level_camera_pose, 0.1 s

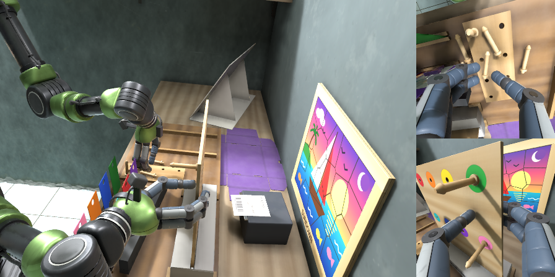R 10 386 457, 85 0 53, 53 0 -85, 30, tips 0 -25 145, 12 23 147, -12 23 146. L -127 544 763, 0 100 0, 35 0 94, 17, tips 0 17 145, 12 -17 147, -12 -17 147. Base. Camera 614, 5 50 86, 100 -9 0
R502596364585500553553500415030t500500500i500500500m500500500 L468636441500600500535500594017t500500500i500500500m500500500 B500500500

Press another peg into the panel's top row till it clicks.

R503596364585500553553500415030 L468639441500600500535500594018t500501499i500500499m500500499
